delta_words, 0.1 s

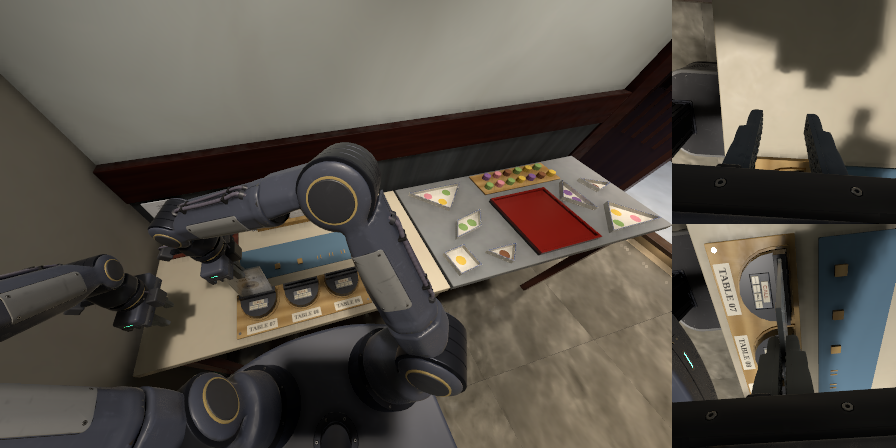R -249 538 250, 14 99 4, -24 0 97, 3. L -438 600 165, 0 100 0, -24 0 97, 36. Base. Camera 727, 0 80 60, 100 0 0

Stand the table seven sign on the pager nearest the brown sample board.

R right 1 down 1 tipaway 0 open 10 L right 0 B500500500
